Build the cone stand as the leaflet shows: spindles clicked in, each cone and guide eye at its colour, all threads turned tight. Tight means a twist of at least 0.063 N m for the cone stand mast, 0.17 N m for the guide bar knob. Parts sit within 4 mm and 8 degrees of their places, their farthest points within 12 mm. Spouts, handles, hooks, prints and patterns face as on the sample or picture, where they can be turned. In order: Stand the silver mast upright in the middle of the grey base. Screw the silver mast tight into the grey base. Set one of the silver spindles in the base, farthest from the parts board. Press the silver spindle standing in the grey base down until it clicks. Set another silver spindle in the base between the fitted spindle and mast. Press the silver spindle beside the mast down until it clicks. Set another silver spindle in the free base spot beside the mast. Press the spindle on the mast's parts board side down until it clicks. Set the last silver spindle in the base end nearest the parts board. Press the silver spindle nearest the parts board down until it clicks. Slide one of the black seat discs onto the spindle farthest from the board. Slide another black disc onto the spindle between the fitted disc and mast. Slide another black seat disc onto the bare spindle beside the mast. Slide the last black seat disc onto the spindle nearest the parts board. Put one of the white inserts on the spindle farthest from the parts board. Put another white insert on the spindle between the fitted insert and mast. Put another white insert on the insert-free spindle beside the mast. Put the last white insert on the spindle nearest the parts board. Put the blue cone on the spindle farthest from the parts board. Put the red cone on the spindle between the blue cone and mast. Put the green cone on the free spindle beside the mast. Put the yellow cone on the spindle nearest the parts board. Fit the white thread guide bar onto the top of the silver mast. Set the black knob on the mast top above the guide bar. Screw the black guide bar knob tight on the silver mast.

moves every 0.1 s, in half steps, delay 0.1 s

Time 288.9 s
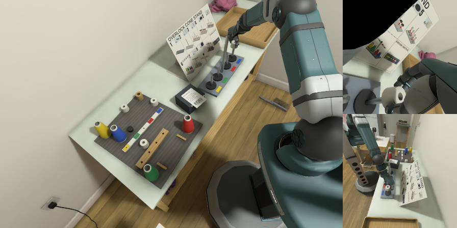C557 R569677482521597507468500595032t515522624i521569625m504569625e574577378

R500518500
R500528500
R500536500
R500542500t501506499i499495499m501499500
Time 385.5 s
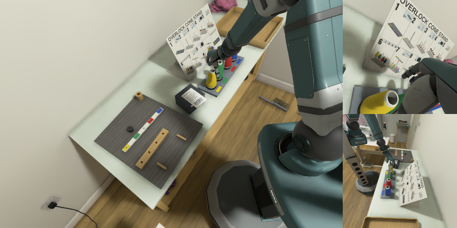C557 R532672429501600499468501595072t515487623i515605623m506543574e559547354

R462488473499494502500t500512502i500482497
R448484463499490502500t500511501i500484495
R437484456499488502500t500511499i500486485
R427484449499486504500t500509495i501488486
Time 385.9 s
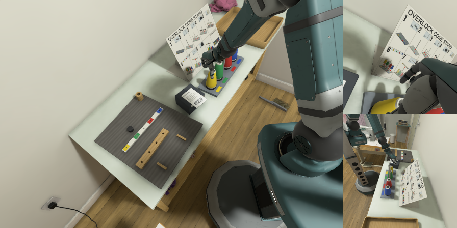C557 R523669423500600499463501593051t515499625i515586620m506543574e557545351

R417486445499484504500t500510489i501489490
R413490439497484503500t501512483i501497496
R411494439497482503500t501511486i501497499
R411498439499482504500t501511492i501497500
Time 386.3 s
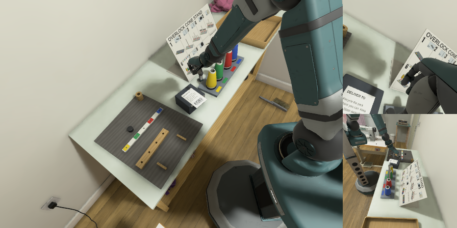C557 R506667411498600498453501588030t516514611i516575608m506543574e551542345

R411502439499482504500t499499503i500496499m500500499
R411508437497482503500t500503500i500498500m500501500
R411512437497484503500t500501498i500499499m500500499
R411516439497484505500t500504496i500498499m500500497
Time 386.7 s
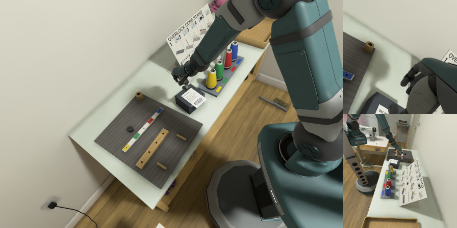C557 R488668398496600496441501581024t516519609i517572607m506544574e543543340

R411518439499484504500t500502498i500500501m500500501
R413524437499484504500t500500499i500499500m500500501
R413528437497484503500t501501500i500501500
R415534440497486503500t500501500i500501500
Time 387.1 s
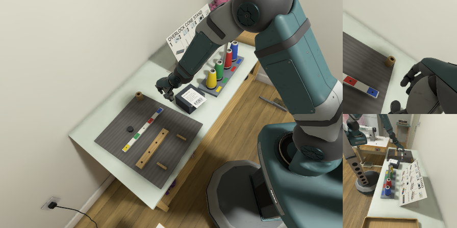C557 R469672385494600494432500573020t516521606i517571607m506544574e534547337

R418538443497486503500
R422546444497486503500
R426552445499488504500
R430562450499490504500
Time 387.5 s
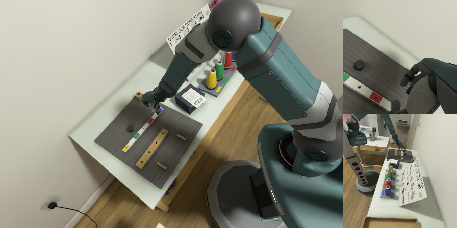C557 R452681373494599492424501565020t517523606i517572607m506544574e522555335

R439568457497492503500
R454570465498494501500
R467566475499494502500
R481554485
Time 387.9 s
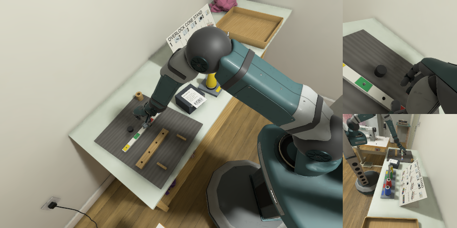C557 R440696365493599490420501561020t517523606i517572608m506544574e511568334

R491540494
R499522498
hold
R500500500
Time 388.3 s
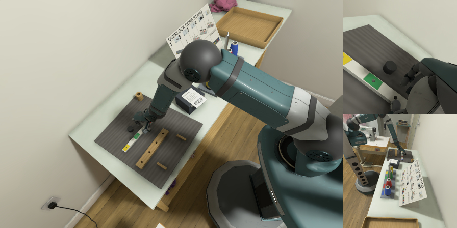C557 R438703363492599490420500560020t517523606i517572608m506544574e507576334

hold
R500502500
R502510501
R502520501
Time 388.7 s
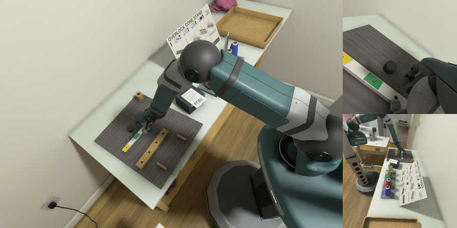C557 R438704363492599490420500560020t517523606i517572608m506544574e507576335

R502524501
R499520502
R500512500
hold
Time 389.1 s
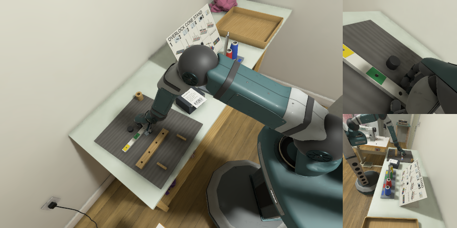C557 R438708364492599490420500560020t517523606i517572608m506544574e506579335

hold
Rt501504500i501495500
hold
hold
Rt500502500i500495500
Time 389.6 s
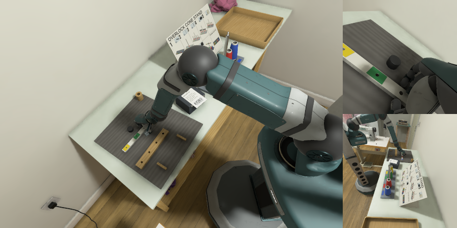C557 R438709363492599490420500560016t517525606i518568608m506544574e506580335

Rt500502500i500495500
Ri500495500
Rt500503500i500495500
Rt500499500i500499500
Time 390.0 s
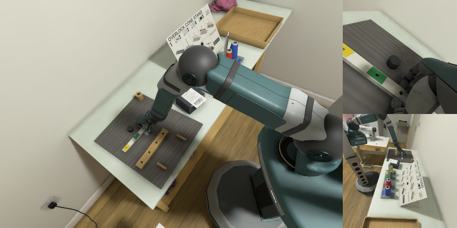C557 R438708364492599490420500560010t517528606i518563608m506544574e506580335

Rt500502499i500498498m500500498
Rm500500497
Rt501504499i501496499m500500497
Rt500503499m500500497
Ri501496499m500500497
Rm500500497
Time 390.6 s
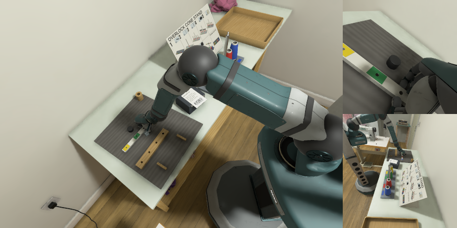C557 R438708363492599490420500560009t518529606i518563608m506544571e506580335

Rm500500497
hold
Rm500500497
hold
hold
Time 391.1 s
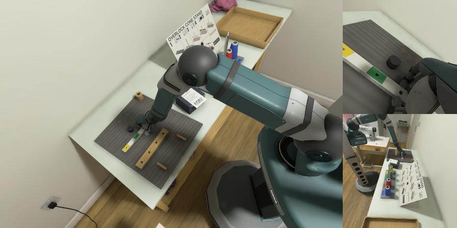C557 R438708363492599490420500560009t518529606i518563608m506544566e506580335

R500502500
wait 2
R501482502
R503458503
R510436509500502500500
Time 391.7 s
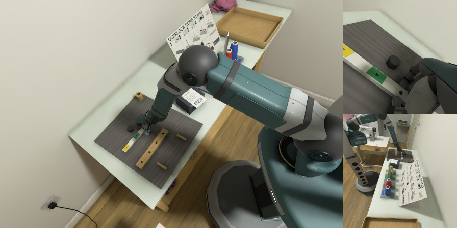C557 R438707364492599490420500560009t518530606i518563608m506544565e506579335

R519422515500504500500
R531414525500508500500
R541414532498510499500
R551418541500512500500
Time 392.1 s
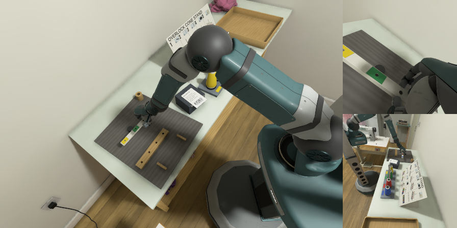C557 R443691367492599490422500562009t518530606i518563608m506544565e513565334

R560424547500514500500
R565434552501516498500
R568440555499516498500
R571444558501518498500
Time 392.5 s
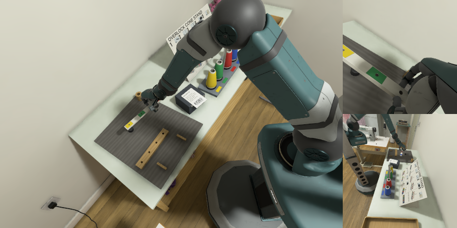C557 R455675376490599491429500570009t518530606i518563608m506544565e525552335

R573448559500518500500
R577452562500518500500
R578456564501520498500
R578458564501520498500
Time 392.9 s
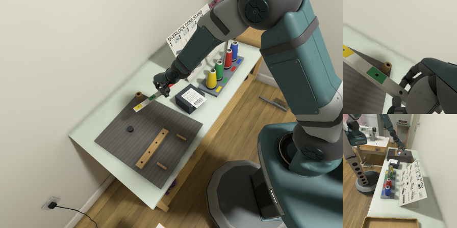C557 R470663389489599492439500579009t518530606i518563608m506544565e537543335

R579460562501520498500
R580460563500520500500
R580460565500522500500
R580460565500520500500
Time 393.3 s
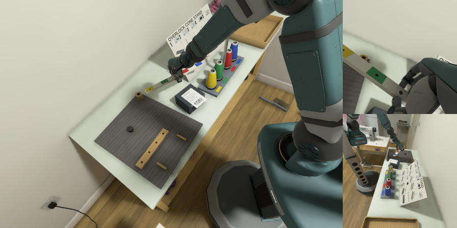C557 R487655402488599494452500588009t518530606i518563608m506544565e547538335

R580460565501520498500
R580460565501520498500
R580460563500520500500
R582460563500520500500
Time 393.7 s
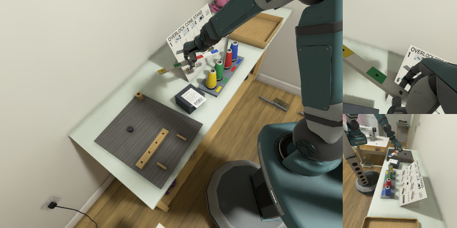C557 R503646415488599495466500594009t518530606i518563608m506544565e556535335

R582460563501520498500
R580460563501518498500
R580460563500518500500
R580460563500520500500
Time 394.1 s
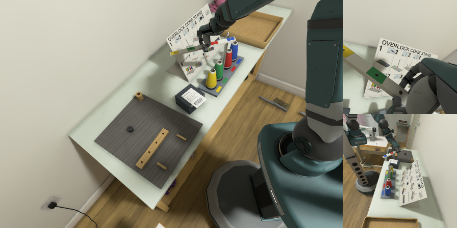C557 R520637429487599497480500598009t518530606i518563608m506544565e562534336

R582462563500518500500
R582466563501518498500
R581474561500516500500
R574488555500516500500
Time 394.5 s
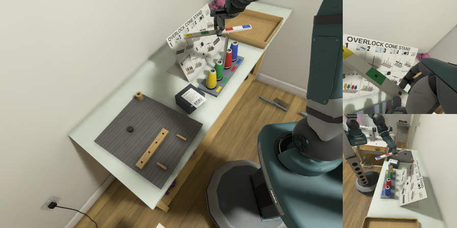C557 R537629443487599499494501600009t518530606i518563608m506544565e567535339

R566502549500512500500
R550520536501510498500
R535534526502506501500
R519538513
